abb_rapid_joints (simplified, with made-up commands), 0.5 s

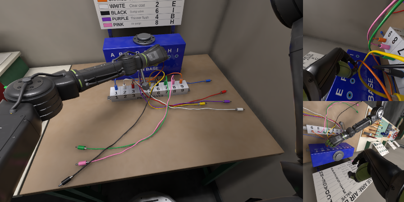R joints 123 12 -71 24 100 -98 -121, 635 -163 477, 80 -1 -60, -39 75 -54, 15, tips 15 26 124, 15 68 125, 6 44 74, -10 40 66, -22 39 60. L joints 84 6 -99 57 19 2 31, 683 -147 132, 73 -34 -60, 0 87 -49, 2, tips 16 -35 125, 16 -58 126, 7 -45 62, -10 -43 56, -22 -42 50. Torso joints 389. Base. Head -8 49. Camera 102 -12 505, 65 -9 -75, -14 -99 0
T_ROB_R: MoveAbsJ [123.5,11.7,-71.3,24.1,99.8,-97.8,-121.3], v10, fine, tool0;
T_ROB_R: g_MoveTo 14.9;
T_ROB_R: Set_thumb [15.2,25.8,124.1];
T_ROB_R: Set_index [15.0,67.8,124.9];
T_ROB_R: Set_middle [5.8,43.7,74.2];
T_ROB_R: Set_ring [-10.1,39.9,66.2];
T_ROB_R: Set_little [-21.5,38.8,59.9];
T_ROB_L: MoveAbsJ [84.3,5.6,-98.7,57.0,18.6,2.2,31.0], v10, fine, tool0;
T_ROB_L: g_MoveTo 1.6;
T_ROB_L: Set_thumb [16.0,-35.3,124.5];
T_ROB_L: Set_index [16.2,-58.5,125.5];
T_ROB_L: Set_middle [6.7,-45.3,62.1];
T_ROB_L: Set_ring [-9.8,-43.0,55.7];
T_ROB_L: Set_little [-21.9,-41.7,50.5];
Set_torso [388.9];
Set_base [0.0,0.0,0.0];
Set_head [-8.0,48.6];

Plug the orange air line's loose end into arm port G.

T_ROB_R: g_MoveTo 14.7;
T_ROB_R: Set_thumb [15.3,25.3,124.1];
T_ROB_R: Set_index [14.8,67.3,124.8];
T_ROB_R: Set_middle [6.2,43.9,73.9];
T_ROB_R: Set_ring [-10.2,40.0,66.0];
T_ROB_R: Set_little [-21.1,39.3,59.5];
T_ROB_L: MoveAbsJ [84.3,5.6,-98.6,57.0,18.6,2.2,31.0], v10, fine, tool0;
T_ROB_L: g_MoveTo 0.0;
T_ROB_L: Set_thumb [17.0,-49.3,119.5];
T_ROB_L: Set_index [18.2,-45.3,120.7];
T_ROB_L: Set_middle [6.7,-44.6,62.7];
T_ROB_L: Set_ring [-9.9,-43.2,55.6];
T_ROB_L: Set_little [-21.3,-41.3,50.7];
Set_base [0.0,0.1,0.0];
